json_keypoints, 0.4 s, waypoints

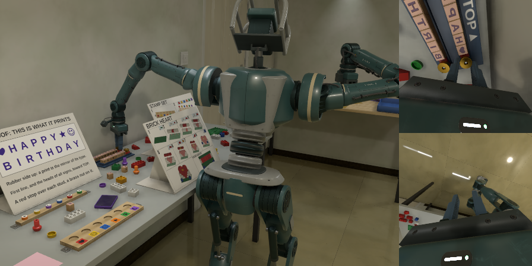R 339 -300 345, 1 1 -100, -88 -48 -1, 31. L 95 719 42, 0 1 -100, 51 86 1, 27. Base. Camera -1398 -423 633, 87 41 -27, 43 -90 2
{"right": {"points": [338.3, -301.3, 464.6, 361.7, -288.0, 344.9, 317.0, -312.6, 344.3]}, "left": {"points": [95.5, 718.3, 161.5, 107.4, 739.7, 41.7, 83.5, 699.2, 41.3]}, "base": [0.0, 0.0, 0.000]}

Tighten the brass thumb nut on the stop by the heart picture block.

{"right": {"points": [337.9, -301.6, 464.6, 361.3, -288.3, 344.9, 316.6, -312.9, 344.3]}, "left": {"points": [96.7, 721.8, 161.9, 85.7, 751.7, 42.1, 105.7, 693.0, 41.7]}, "base": [-0.1, 0.0, 0.000]}
